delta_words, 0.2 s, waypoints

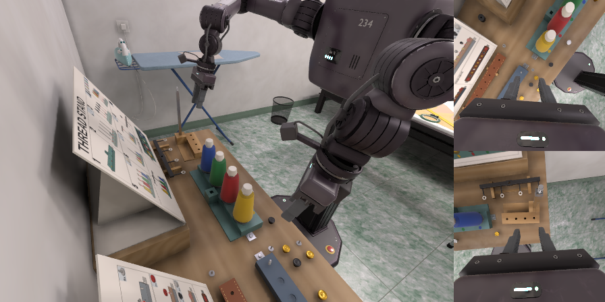R -91 356 779, -22 97 -12, -46 1 89, 39. L 153 335 279, -22 97 13, 52 0 85, 39. Base. Camera 539, 4 60 80, 100 -7 0

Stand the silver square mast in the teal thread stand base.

R left 26 down 3 away 4 cw 3 L near 1 tipaway 0 B500500500
